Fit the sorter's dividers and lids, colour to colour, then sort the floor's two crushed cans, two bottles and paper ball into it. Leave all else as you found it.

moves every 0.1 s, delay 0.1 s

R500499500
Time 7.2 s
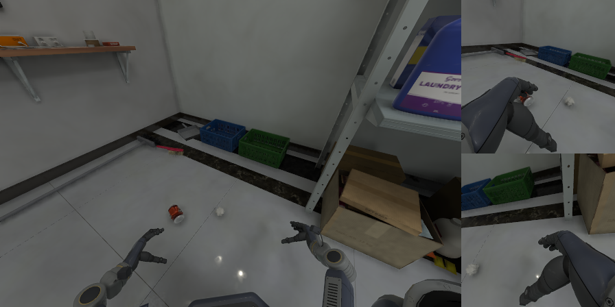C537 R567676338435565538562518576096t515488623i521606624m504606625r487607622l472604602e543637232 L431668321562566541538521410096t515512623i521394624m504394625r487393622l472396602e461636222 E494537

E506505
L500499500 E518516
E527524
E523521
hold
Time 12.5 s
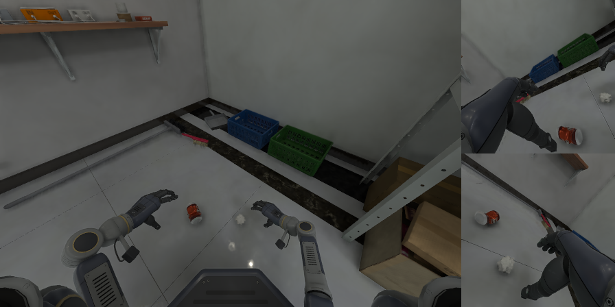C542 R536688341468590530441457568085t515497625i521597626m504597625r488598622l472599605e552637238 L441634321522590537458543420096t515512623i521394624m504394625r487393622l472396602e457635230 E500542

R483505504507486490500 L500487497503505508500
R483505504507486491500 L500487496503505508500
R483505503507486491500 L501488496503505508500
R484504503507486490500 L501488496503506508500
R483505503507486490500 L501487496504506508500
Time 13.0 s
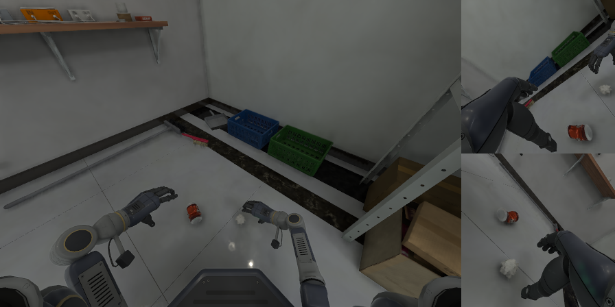C542 R527692344476591534418463544085t515497625i521597626m504597625r488598622l472599605e554637244 L441628319511591541444540427096t515512623i521394624m504394625r487393622l472396602e455636232 E500542

R483505504507487490500 L501487496504505508500
R484505503507487490500 L501488497503505508500
R484504503507486491500 L500488497503505509500
R485505503506487491500 L500489496503505508500
R491503502503492495500 L500493497502503504500
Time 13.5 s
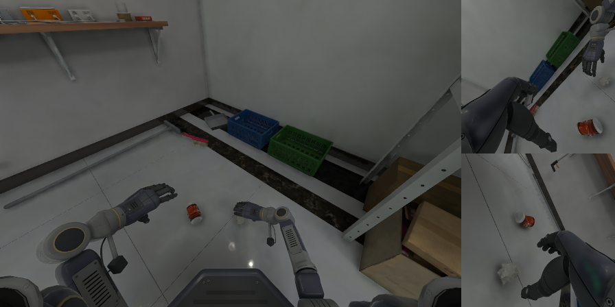C542 R518695346484590541404476516085t515497625i521597626m504597625r488598622l472599605e555636250 L441621318501589546431534436096t515512623i521394624m504394625r487393622l472396602e452636237 E500542

R497500500501497499500
L500499500500500500500
hold
hold
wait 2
R500499499 L500499499
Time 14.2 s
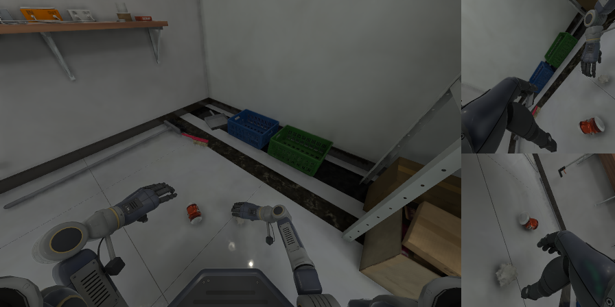C542 R517695346484590542403478510085t515497625i521597626m504597625r488598622l472599605e555636252 L441620317500588547429533438096t515512623i521394624m504394625r487393622l472396602e452637238 E500542

hold
hold
hold
R500502500 L500502499
R500508500e501508500 L500508499e500508500
R500513500e501516500 L500513500e499516502
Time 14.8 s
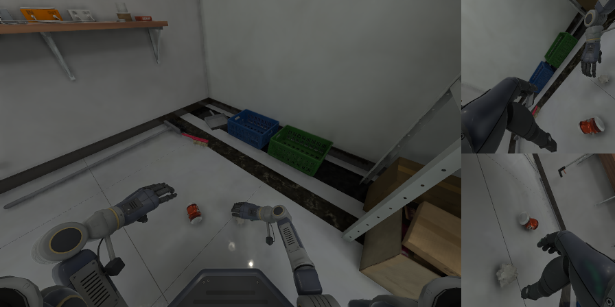C542 R517695346484590542403478511085t515497625i521597626m504597625r488598622l472599605e555636252 L441620317500588547429533438096t515512623i521394624m504394625r487393622l472396602e452637237 E500542

R500513500e500516499 L501514500e498516502
R500507500e500509500 L500508500e499509501
hold
hold
hold
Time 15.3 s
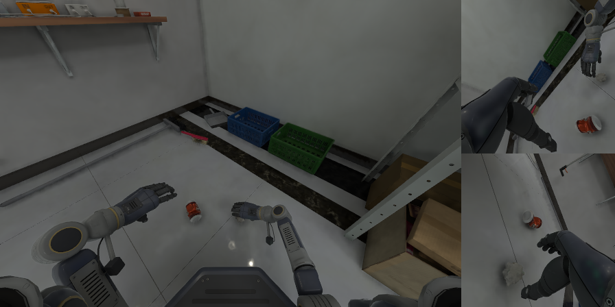C542 R517695346484590542403478511085t515497625i521597626m504597625r488598622l472599605e555636252 L441620317500588547429533438096t515512623i521394624m504394625r487393622l472396602e451637238 E500542

hold
R500502500
R500511502
R499520505500500499500
R498528507
R497532506
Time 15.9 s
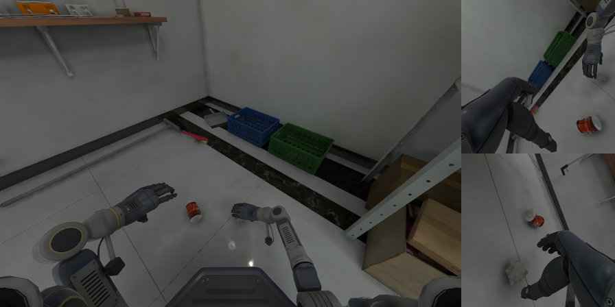C542 R517700347485590542403479511085t515497625i521597626m504597625r488598622l472599605e555636254 L441620317500588547429533438096t515512623i521394624m504394625r487393622l472396602e452637238 E500542

R498528506
R498523505
R498518504
R499514503
R500508502
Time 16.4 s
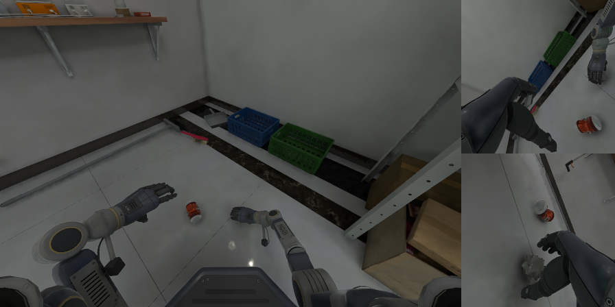C542 R515715351485590542403479511085t515497625i521597626m504597625r488598622l472599605e555632267 L441620317500588547429533438096t515512623i521394624m504394625r487393622l472396602e452637238 E500542

hold
hold
hold
Rt500508500i500492500m500492500r500492500l501495502
Rt500512500i500489500m500488500r500488500l501492503
Ri500489500m500488500r500488500
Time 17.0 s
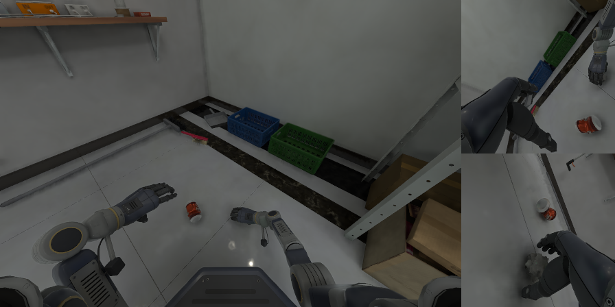C542 R515717351485590542403479511078t515500625i521593626m504593625r488594622l472596607e554632268 L441620317500588547429533438096t515512623i521394624m504394625r487393622l472396602e452637238 E500542

Rt500511500i500489500m500488500r500488500l500490502
Rt500511500i500489500m500488500r500488500l500485501
Rt500510500i500489500m500488500r500488500l500486501
Rt500509500i500488500m500488500r500488500l500489500
Rt500509500i500487500m500488500r500488500l500489500
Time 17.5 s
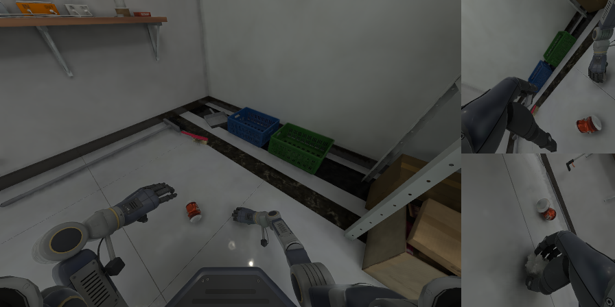C542 R515717351485590542403479511044t515516625i521575626m504575626r488574622l473577609e554632268 L441620317500588547429533438096t515512623i521394624m504394625r487393622l472396602e452637238 E500542

Rt500510500i500489500m500489500r500495500l500489500
Rt500512499m500494499r500494500l500496500
Rt500504499i500496499r500492500l500493500
Rt500510498i500493498m500495498r500490500l500492500
Rt501514496i500490497m500493498
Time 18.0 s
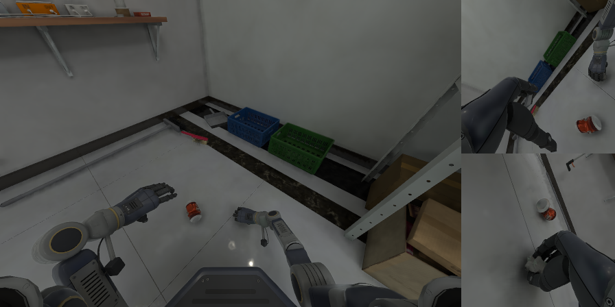C542 R515717351485590542403479511027t515523625i521564626m504566626r487562622l472565610e554632268 L441620317500588547429533438096t515512623i521394624m504394625r487393622l472396602e452637238 E500542

Rt501516496
Ri500493498
Rt500511497m500497499l500499500
Ri499494499r500497499
Rm500496500l500499500
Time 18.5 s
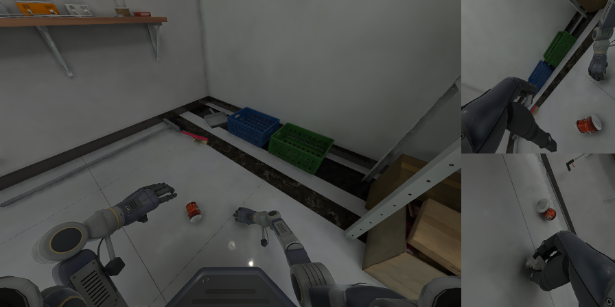C542 R515717351485590542403479511013t517531623i521558624m504561624r487558622l472558609e554632268 L441620317500588547429533438096t515512623i521394624m504394625r487393622l472396602e452637238 E500542

Rt500510498i499494498m500496499r500497499l500499500
R500494500t500509498i500494498r500497499l500498500
R500483500t499506499i500495499m500497499r500496500l500498500
R500471499t499504500i500497500l500498500
R501461499t499502500i500498500m500498500
